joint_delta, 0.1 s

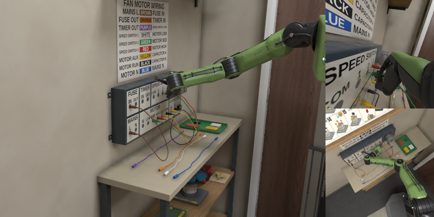R joints 1 62 68 -111 136, 237 -750 274, -20 -57 -80, -84 -31 44, 1, tips 18 35 106, 18 56 109, 7 45 64, -10 42 57. Torso joints 907. Base. Camera 1390 485 647, -64 -72 -25, -75 66 2

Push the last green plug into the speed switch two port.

R512500486512496499t501504498i501496498m500500500r500501499 B500500500
